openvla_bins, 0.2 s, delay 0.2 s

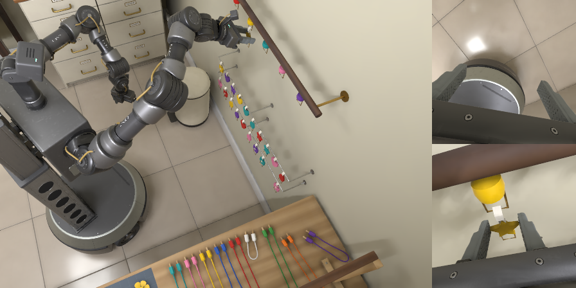R 118 -395 1241, 79 -7 61, 40 82 -42, 43. L -470 -207 1799, -4 47 88, 93 34 -14, 110. Base. Camera 2085, 4 -47 -88

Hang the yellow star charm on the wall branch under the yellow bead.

128 128 128 128 128 128 123 128 128 128 128 128 128 255 128 128 128
